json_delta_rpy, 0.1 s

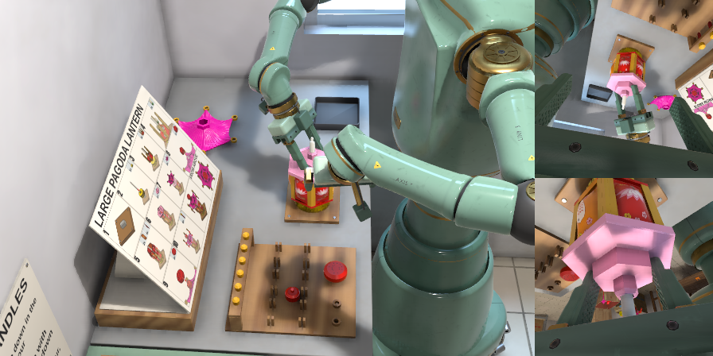R 346 27 149, -39 31 -87, -64 -77 1, 56. L 317 268 297, -1 -53 -85, 100 -4 1, 110. Base. Camera 474 1182 1220, -2 -72 -70, -100 7 -5

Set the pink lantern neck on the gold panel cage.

{"right": {"grip": 0.63}}
